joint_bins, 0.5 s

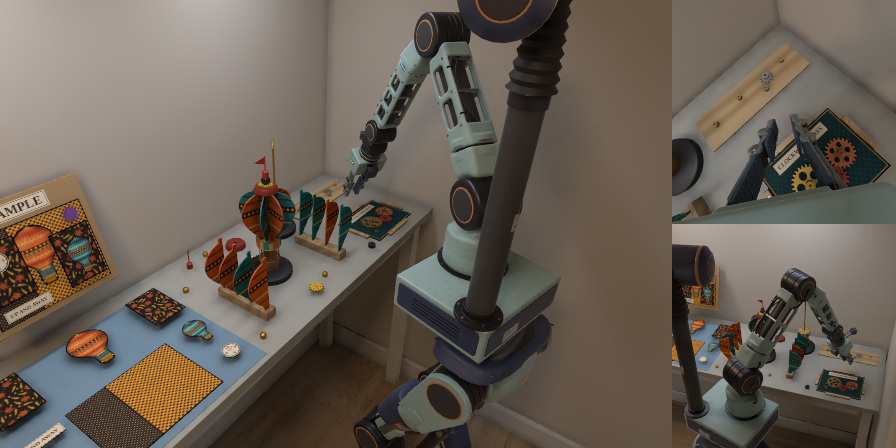R joints 21 36 4 113 -2 1 -2, 592 -168 77, 48 -12 -87, -25 -97 -1, 24. Torso joints 377. Base. Camera -421 797 794, 64 -57 -52, -65 -76 3

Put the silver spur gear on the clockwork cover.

113 168 120 42 131 172 134 45 128 128 128 128
